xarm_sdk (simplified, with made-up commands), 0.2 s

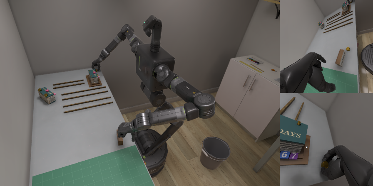R 292 -641 836, 0 0 -100, 86 -50 0, 18, tips 15 29 124, 24 61 125, 6 63 125, -10 40 61, -21 40 55. L 327 377 967, 0 0 -100, -64 77 0, 52, tips 15 -1 124, 15 -93 125, 6 -44 74, -9 -40 66, -21 -39 60. Base. Camera 566 1019 1811, -34 -72 -61, -92 39 6
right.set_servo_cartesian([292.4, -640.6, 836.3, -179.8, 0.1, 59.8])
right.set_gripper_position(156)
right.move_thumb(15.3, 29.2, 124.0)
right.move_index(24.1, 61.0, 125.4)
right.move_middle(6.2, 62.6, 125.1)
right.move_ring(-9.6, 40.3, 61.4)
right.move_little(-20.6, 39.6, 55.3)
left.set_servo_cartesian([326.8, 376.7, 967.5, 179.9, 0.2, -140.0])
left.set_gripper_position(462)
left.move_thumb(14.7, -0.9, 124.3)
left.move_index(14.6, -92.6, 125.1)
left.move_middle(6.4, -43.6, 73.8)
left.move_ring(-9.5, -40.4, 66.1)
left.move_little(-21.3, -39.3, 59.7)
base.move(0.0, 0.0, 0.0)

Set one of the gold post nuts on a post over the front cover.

right.set_servo_cartesian([292.6, -640.6, 850.5, -179.9, 0.1, 59.8])
right.set_gripper_position(26)
right.move_thumb(16.3, 39.2, 121.5)
right.move_index(23.0, 55.0, 123.8)
right.move_middle(6.0, 56.4, 122.9)
right.move_ring(-9.6, 40.4, 59.6)
right.move_little(-20.8, 39.5, 53.9)
left.set_servo_cartesian([326.8, 376.6, 967.6, 180.0, 0.2, -140.0])
left.set_gripper_position(464)
left.move_thumb(15.0, -0.4, 124.4)
left.move_middle(6.4, -43.6, 73.9)
left.move_ring(-9.5, -40.4, 66.2)
left.move_little(-21.1, -39.3, 59.8)
